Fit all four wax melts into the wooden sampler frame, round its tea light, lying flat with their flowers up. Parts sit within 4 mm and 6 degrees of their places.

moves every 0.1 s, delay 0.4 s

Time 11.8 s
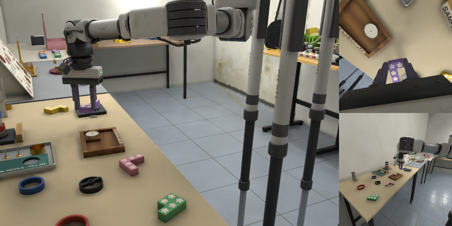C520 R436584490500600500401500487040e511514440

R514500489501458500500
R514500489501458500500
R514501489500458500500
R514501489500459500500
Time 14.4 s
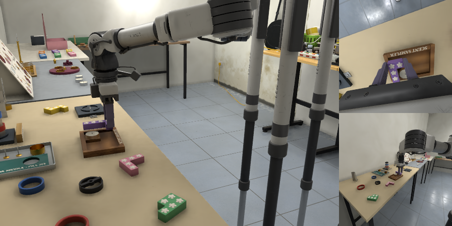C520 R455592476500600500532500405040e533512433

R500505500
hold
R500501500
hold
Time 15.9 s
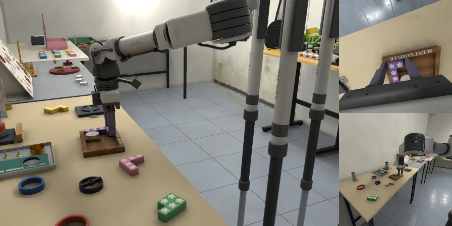C520 R455596476500600500532500405050e532514433

hold
R500494500
R501486499
R503479493500499500500
R506476484500498500531
R511481471500496500500
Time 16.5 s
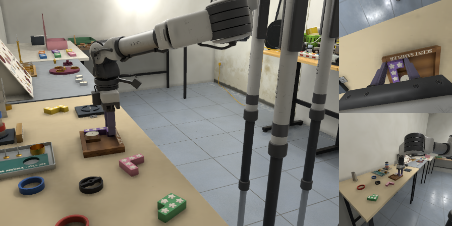C520 R455595476500600500532500405046e532513433

R516488459500493500500
R518494453500492500500
R518498452500492500500
R518500452500491500500
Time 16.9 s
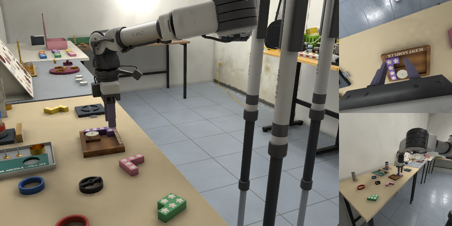C520 R458586469500600500535500406046e539508432

R518500452500491500500e527503500
R518501453500491500500e525506500
R517503456500492500500
R515506462499494500500
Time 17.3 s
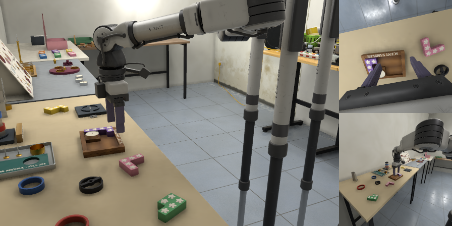C520 R466585448500600500547500412077e554507432

R511509471499496500500
R506511484
R502511494500499500500
R500507499
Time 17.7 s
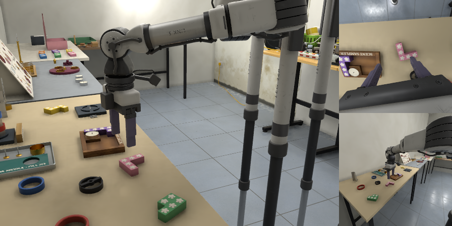C520 R472586431500600500556501417077e563510432

hold
hold
hold
hold
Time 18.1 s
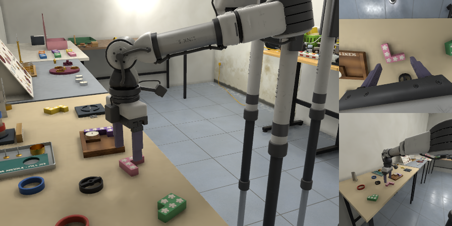C520 R475590425500600500559500419077e564512432

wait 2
R500504501
R500509501
R500514501
R500516500
R500513500
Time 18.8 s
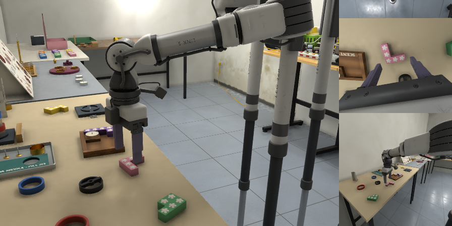C520 R475590425500600500559500419077e564512432

R500509500
R500505500
hold
hold
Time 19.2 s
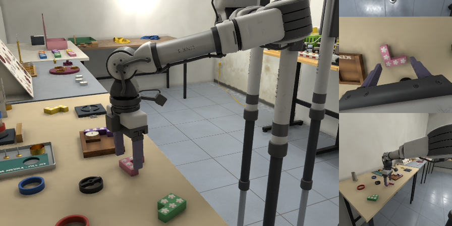C520 R475597426500600500559500419077e563515431

R500499500500500500481
hold
R500500500
hold
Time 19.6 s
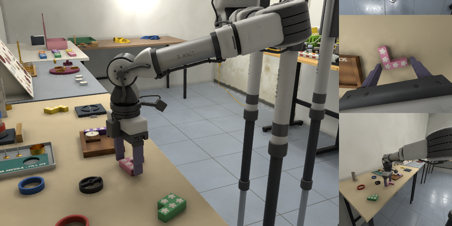C520 R475598426500600500559500419077e563516431

hold
hold
hold
hold
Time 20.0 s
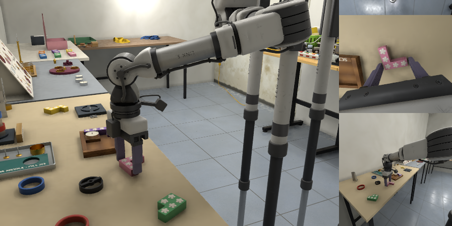C520 R475598426500600500559500419061e563516431

R500494500
R500487501
R498478503500497500500
R494474507500492500500
R488476513500481500500
R484482518500471500500
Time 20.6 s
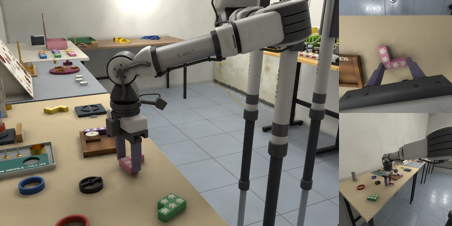C520 R475595426500600500559500419061e563514431

R481489522500466500500
R479494524501464500500
R478498524501464500500
R479500524500464500500
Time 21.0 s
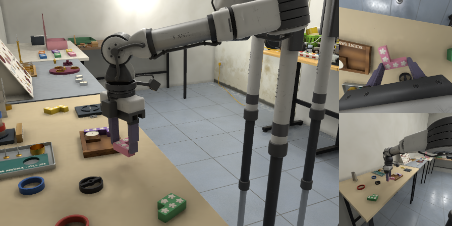C520 R469585432500600500582500443061e560508432

R479502523500465500500e476500501
R480503522500467500500
R483506520501472500500
R486508516501479500500
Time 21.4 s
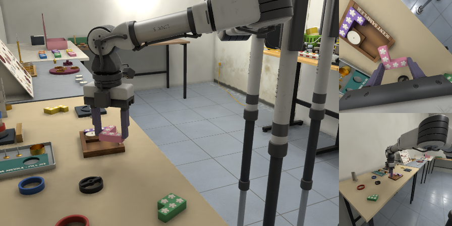C520 R460584443500600500600500493061e550505432

R492510509500489500500
R498511503500496500500
R500507500
hold
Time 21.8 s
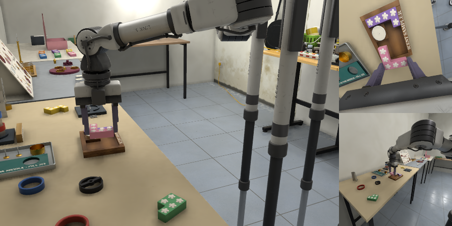C520 R453587450500600500596500528061e541506432

hold
hold
hold
hold
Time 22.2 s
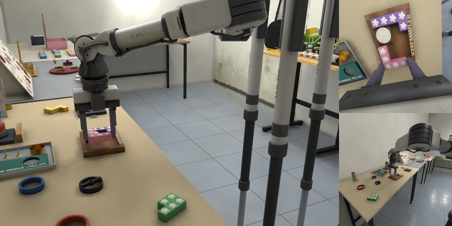C520 R453590450500600500595500531061e539507432

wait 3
R499504500
R497509500500499500500
R498510500
R499508499
R500506499
R500506500
R500505500
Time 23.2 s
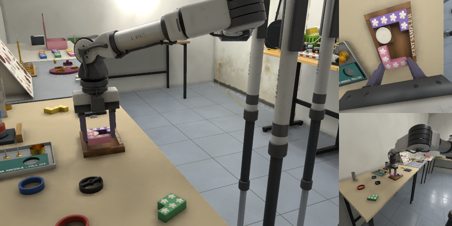C520 R452593451500600501595499532061e538509432

R500505499
hold
hold
hold
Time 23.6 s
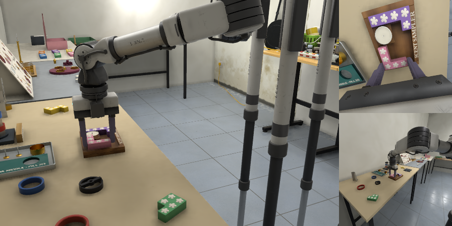C520 R452595450500600500595500532061e538510432

R500500500499500500507
hold
hold
hold
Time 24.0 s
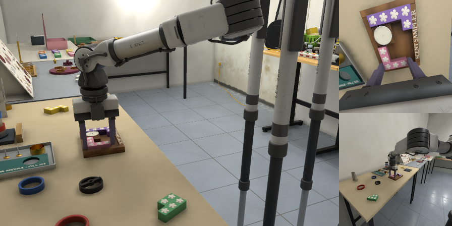C520 R452596450500600501595500532061e538511432

hold
hold
hold
hold
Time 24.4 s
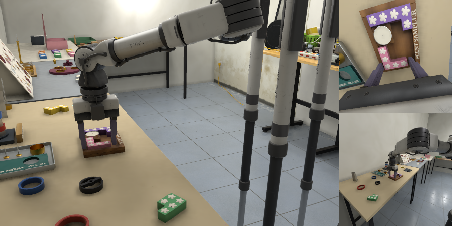C520 R452596450500600500595500532068e538511432

R500493500
R501486499
R506479493500501500500
R512476485500504500489
R521480474500510500500
R529488465500516500500
R533495461500520500500
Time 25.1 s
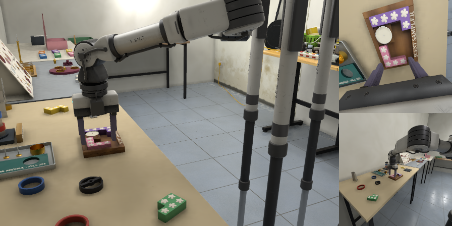C520 R454589448500600500595500531068e540508432

R533499460500522500500
R533501460500522500500
R533500460500522500500
R533500460500522499500
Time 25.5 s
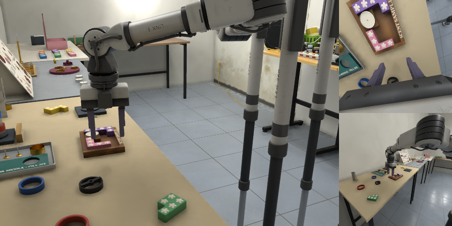C520 R464584435500600500599500510057e553505432

R533500460500522499500
R533500460499522500500
R533500460499522500500
R532501460500522500500
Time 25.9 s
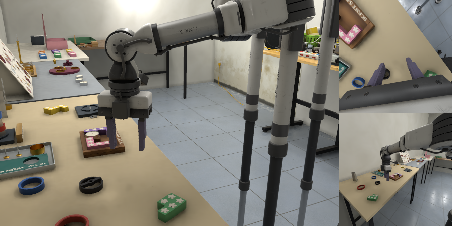C520 R479584418500600500597500477057e567507433

R531502462500521500500
R527505467499516500500
R521509474499510500500
R511512486500505500500
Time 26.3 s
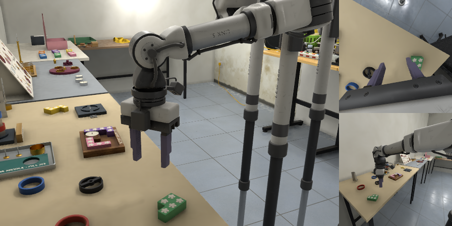C520 R495585398500600501583501444057e576509435

R504511495e501511499
R500507500e500508499
Re500501500
hold
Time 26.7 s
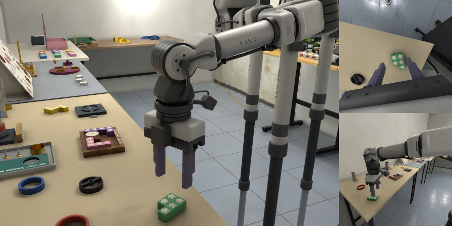C520 R502589389500600500574501433057e580512435

hold
hold
hold
hold
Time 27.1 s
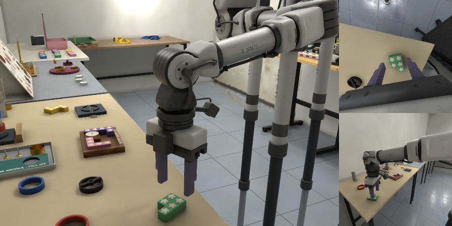C520 R502590389500600500574500433057e580514435

R500505500
R500510500
R500514500
R500516500
R500514500
R500509500
